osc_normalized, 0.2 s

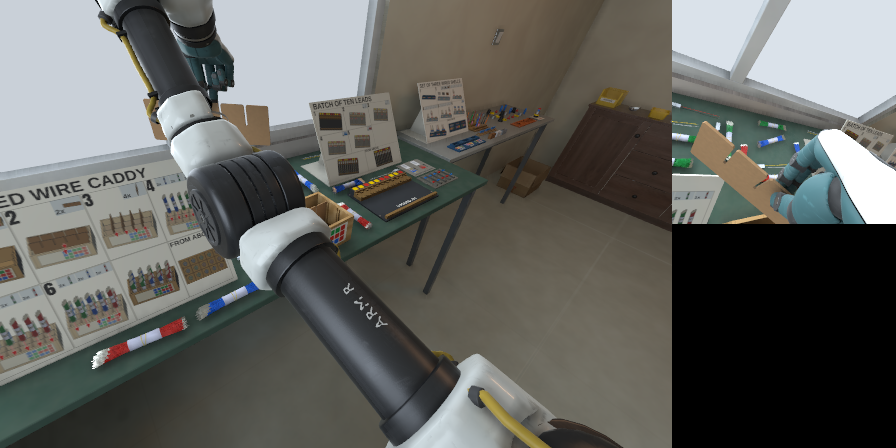R 717 -248 1154, 0 0 -100, 86 -51 0, 0, tips 15 40 124, 19 52 125, 5 51 124, -10 40 61, -21 38 55. Base. Head -40 32. Camera 132 -60 1338, 57 -55 -61, -64 -76 9

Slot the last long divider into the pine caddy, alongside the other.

[0.010, -0.158, -0.038, 0.077, -0.076, -0.044, 1.00, 0.000, 0.000, 0.000, 0.000, 0.000, 0.000, 0.000, 0.000, 0.000, 0.000, 0.000, 0.000, 0.000, 0.000, 0.000, 0.000, 0.000, 0.000, 0.000, 0.000]
